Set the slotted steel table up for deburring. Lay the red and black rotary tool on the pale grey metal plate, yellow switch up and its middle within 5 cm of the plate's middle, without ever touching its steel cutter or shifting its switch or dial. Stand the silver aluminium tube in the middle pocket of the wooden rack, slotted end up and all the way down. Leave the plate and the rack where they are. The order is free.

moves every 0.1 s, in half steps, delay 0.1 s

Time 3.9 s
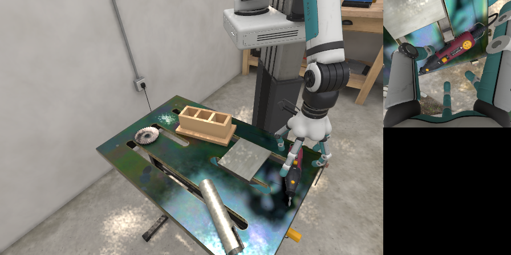C541 R569629355500600500591500458084t500450647i613463629m530541647r470541647l387463629e563487419

R500562502t500511500m493491500r507491500
R498550502t500511500m493490500r507490500
R498534502t500511500m493490500r507490500
R499524504t500511500m493490500r507490500
R500516502t500504499i499500501m498497499r502497499
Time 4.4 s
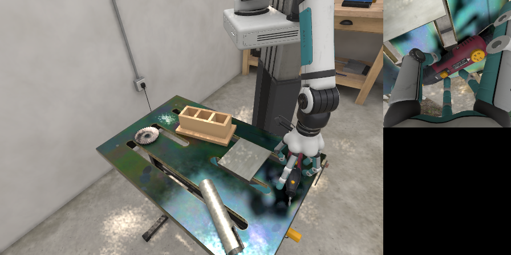C541 R569644355500600500591500458050t500467647i613463629m520527647r480527647l387463629e564498414

R500510502t500515492i497501503m493489494r507489494l503501503
R498508502t500527484i495502505m488481488r512481488l505502505
Rt500531480i493503506m486477485r514477485l507502506
Ri493503506m487478486r512477486l507503506
R500502502t500531481i494502505m487476486r512476486l507502505
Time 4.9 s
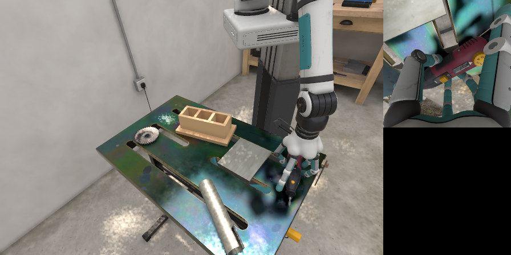C541 R569646354500600500591500458043t500470646i608465633m516525646r485525645l391465633e564500413

Rt500531482i494502505m488476487r511476487l506502505
Ri494502504l506502504
Ri497501502l506502504
Ri498500501m489476487l504501502
Ri497501502r510475487l504501502
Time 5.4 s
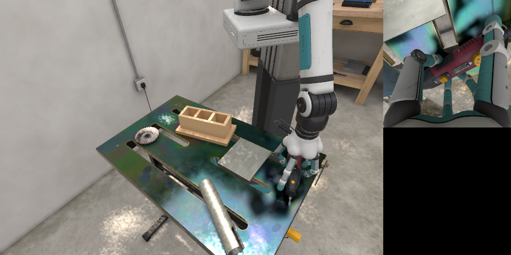C541 R569646354500600500591500458042t500470645i599468640m516525645r485525645l401468641e564500413

Rl504501502
Ri497501502m489475487l505502503
R500498502
R499490504
R497470504m490475486r509474486l502501501
R491448505
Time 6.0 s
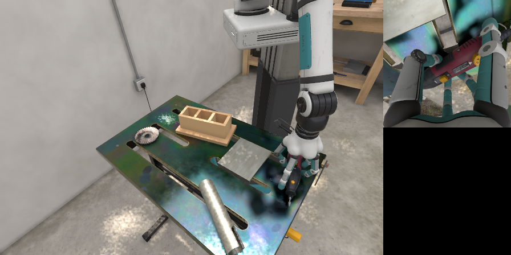C541 R569646355500600500591500458042t500470646i596469642m516524646r484525645l408470644e564499413

R467430517
R440428532
R416450542m491474486l501500500
R402480548
R398500551m492474486r508474487l501500500
